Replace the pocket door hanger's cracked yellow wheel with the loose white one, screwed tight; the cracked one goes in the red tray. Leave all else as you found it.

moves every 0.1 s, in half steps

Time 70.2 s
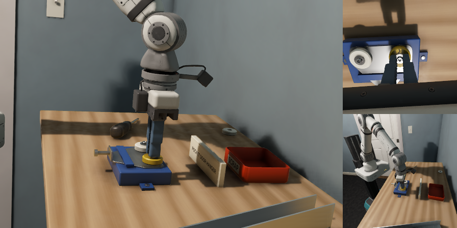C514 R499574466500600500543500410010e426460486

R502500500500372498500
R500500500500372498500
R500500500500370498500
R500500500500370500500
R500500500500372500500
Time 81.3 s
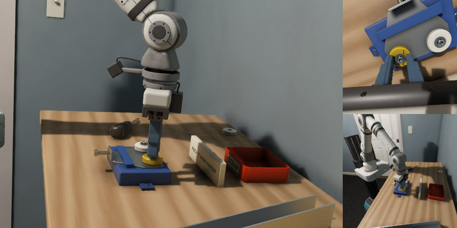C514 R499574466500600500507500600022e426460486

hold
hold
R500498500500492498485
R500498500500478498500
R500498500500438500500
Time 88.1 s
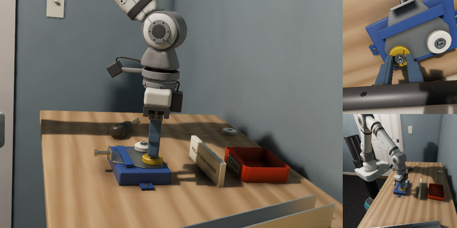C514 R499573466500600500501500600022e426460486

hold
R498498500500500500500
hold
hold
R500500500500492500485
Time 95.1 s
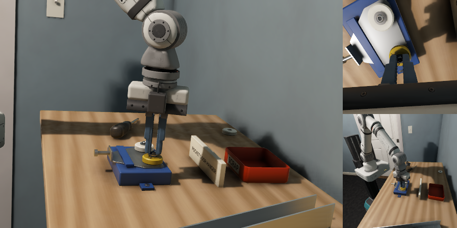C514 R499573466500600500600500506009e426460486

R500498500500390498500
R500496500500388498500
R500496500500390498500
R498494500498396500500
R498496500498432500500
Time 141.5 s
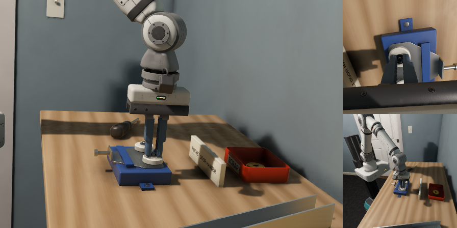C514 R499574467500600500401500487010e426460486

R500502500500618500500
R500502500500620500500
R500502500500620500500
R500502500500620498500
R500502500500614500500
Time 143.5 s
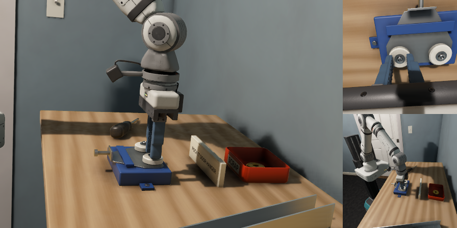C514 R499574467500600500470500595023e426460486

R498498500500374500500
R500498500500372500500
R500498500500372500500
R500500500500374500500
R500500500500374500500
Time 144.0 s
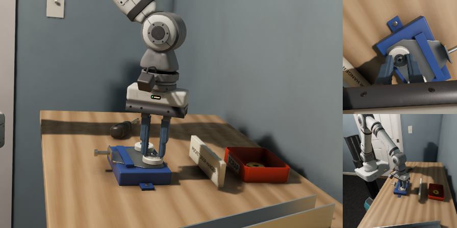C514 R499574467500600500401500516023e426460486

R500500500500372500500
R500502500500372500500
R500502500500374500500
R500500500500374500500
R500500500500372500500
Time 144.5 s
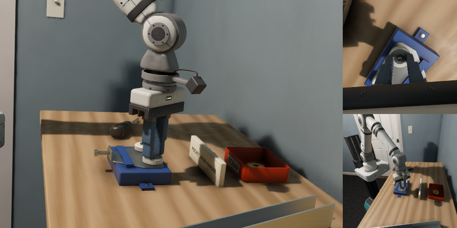C514 R499574467500600500451500413023e426460486

R500500500500380500500
R500500500500422500500
hold
hold
R498498500500500500500
hold
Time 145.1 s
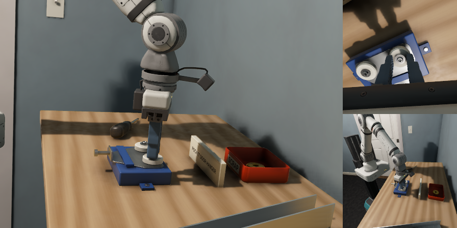C514 R499574467500600500494500400023e426460486

hold
R500500500500508500477
R500500500498522500500
R500500500500562500500
R500500500500600500500
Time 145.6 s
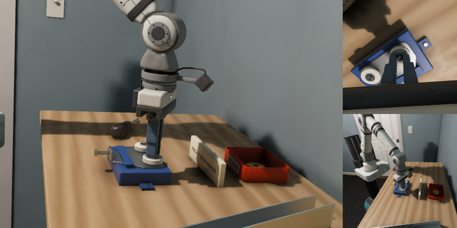C514 R499574467500600500466500406010e426460486

R500500500500622500500
R500500500500626500500
R500500498500626500500
R500500498500628500500
R500500498500628500500
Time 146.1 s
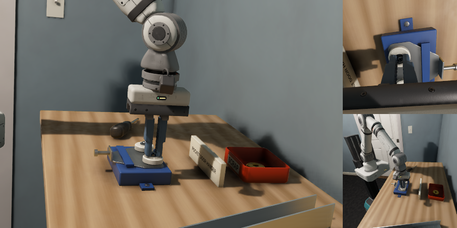C514 R499574467500600500401500487009e426460486

R500500498500628498500
R500500498500626498500
R500500498500622500500
R498500498500594500500
R498500498500564500500
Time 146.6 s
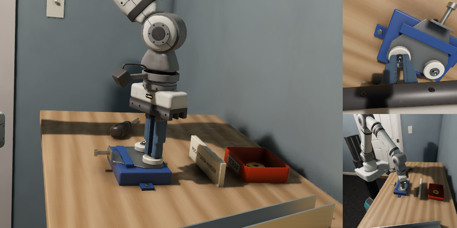C514 R499574467500600500433500574009e426460486

R498500498500546500500
R498500498500542500500
R500500500500496500500
hold
hold
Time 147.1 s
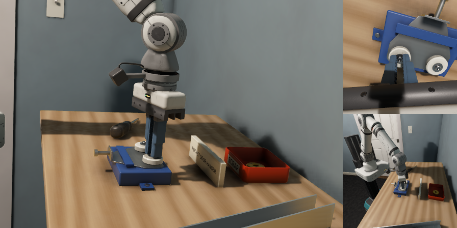C514 R499574467500600500441500581010e426460486

hold
hold
R500500500500500500540
R500500500500500500540
R500500500500498500540
R498498500500498500532
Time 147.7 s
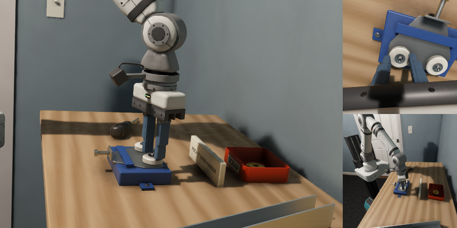C514 R499574467500600500440500580035e426460486

hold
hold
R500500500
hold
R500498500
R500478500
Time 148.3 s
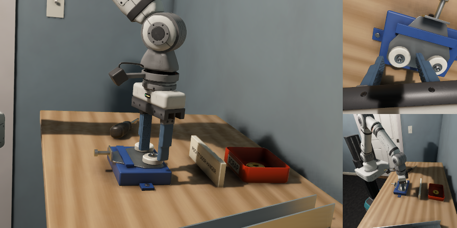C514 R499574467500600500440500580054e426460486

R498452502500496500500
R493446513496468500500
R486460525490434501500
R481478534486410501500
R480488538484398500500
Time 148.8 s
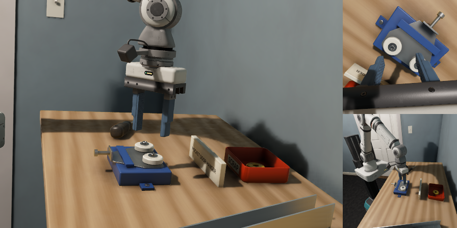C514 R496564472501600493410504544054e420455491

R478492538484394500500
R480494540484394502500
R480494542484394502500
R482494542484394502500
R482494544486394499500
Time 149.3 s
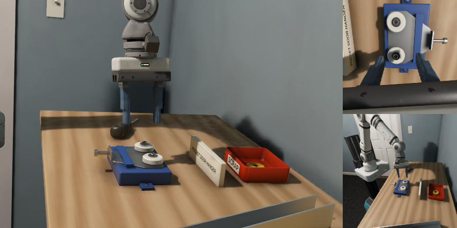C514 R491563482512598485412503453054e411450498

R482496544487394495500
R482498546493396491500
R482498546497400488500
R486498544499406488500
R488498539501414488500
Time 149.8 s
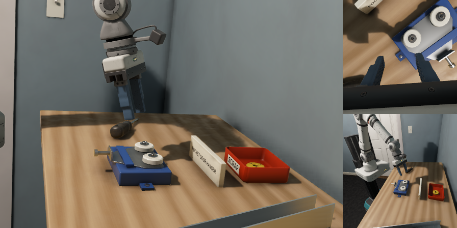C514 R487562494529596498479504402054e400446500

R486498540501418488500
R484498540501420488500
R484498540501418488500
R484498542501416488500
R480500544501412488500
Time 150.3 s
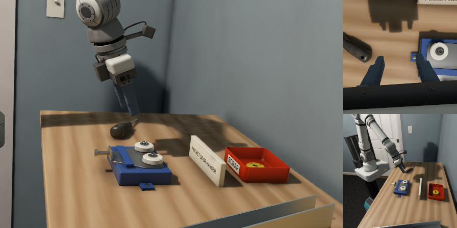C514 R483562504532592521548504412054e396444499

R477502552503406486500
R470516567509402485500
R467528577513406485500
R467534577515420489500
R472530565513440493500
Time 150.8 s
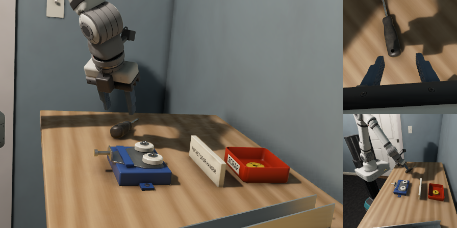C514 R476567521515586548595500470054e403447498

R484518538510466495500
R493508515
R498500500500498500500
hold
R500500500
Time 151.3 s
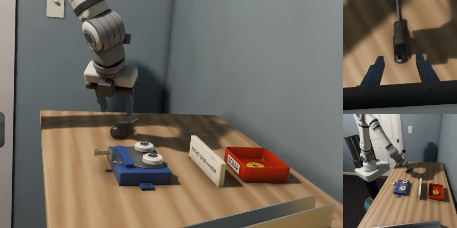C514 R474569524511585552598500479054e407448499

hold
R501510506
R504530518
R507550531
R510562539
R510560537
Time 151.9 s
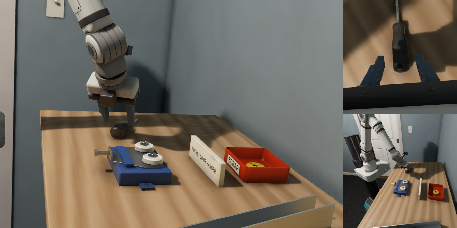C514 R475578529511585552598500479054e415452501

R509548529
R506530520
hold
hold
hold
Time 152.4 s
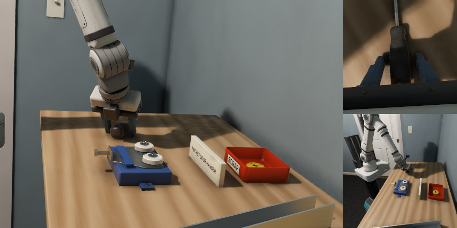C514 R477585534511585552598500479054e421455503

R500500500500500500460
R500500500500500500460
R500500500500500500460
R500500500500500500460
R500500500500500500465
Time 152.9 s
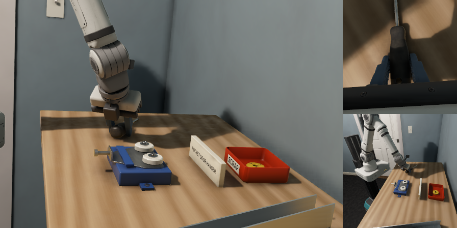C514 R477585534511585552598500479033e421455503

hold
R500498500
R500482500
R500460500
R501432494498508502500
R505416485494518505500
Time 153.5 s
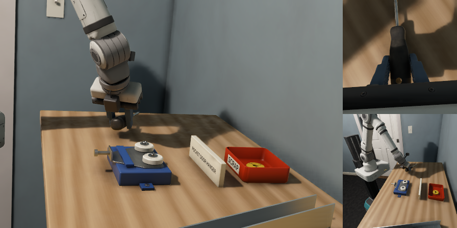C514 R477578533511585551597500477033e415452503

R509420471487536509500
R512436459479550514500
R516446452475558516500
R515446450475560516500
R513446450477562516500
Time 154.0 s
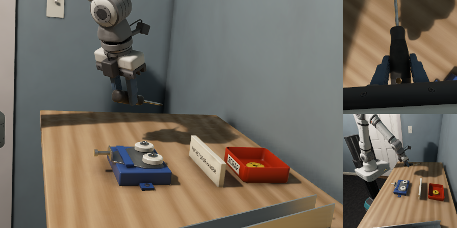C514 R480563525518593532583503444033e398445503

R511448451480562520500
R512454453484560524500
R510458453489560527500
R508462455493560529500
R506462455495560529500
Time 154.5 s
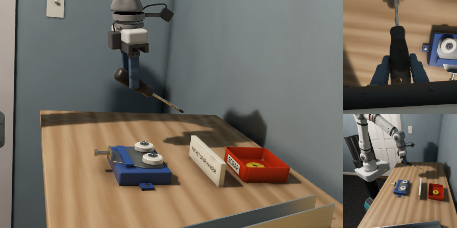C514 R482550513510599510543505410033e397445503

R506464457495560531500
R506462459495560531500
R508462461497560530500
R506462461497558528500
R506464461501558528500
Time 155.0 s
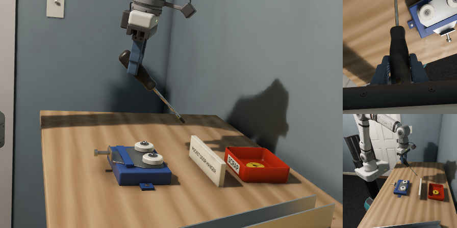C514 R484540501485599508485505401033e406448500

R507466463503560528500
R511472465510560525500
R511476467516558523500
R511480467522558520500
R513482469524558518500
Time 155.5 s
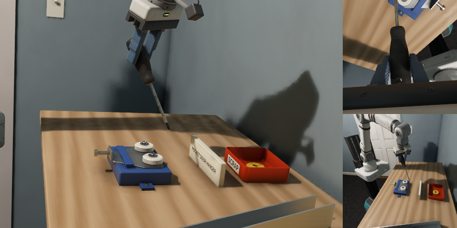C514 R487533492473592529437506423033e415452493

R515484468526558516500
R517482468526558516500
R517482468524558518500
R517482468524560518500
R519482468524560516500
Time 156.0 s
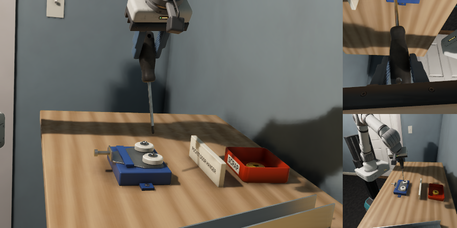C514 R491529484483579559406506466033e418455483

R519484464525560512500
R522488462523560508500
R524494461520562504500
R526498459518562500500
R526502457516562496500
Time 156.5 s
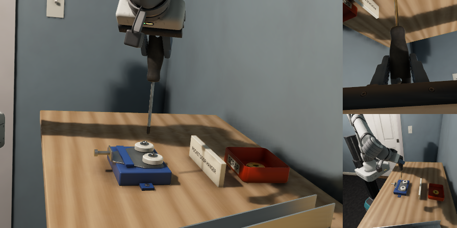C514 R496526476512566574401501515033e413454476

R524502458514560497500
R520504462512554497500
R516512474508538497500
R508522483504522500500
R505518493502510500500
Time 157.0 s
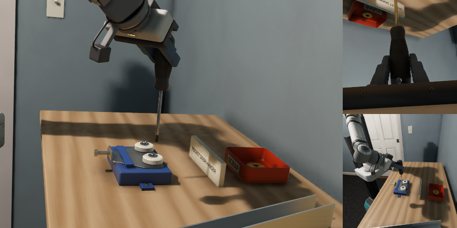C514 R501528467545558568417500555033e407452475

hold
hold
hold
hold
R493510507498502500500
R487520511498504498500
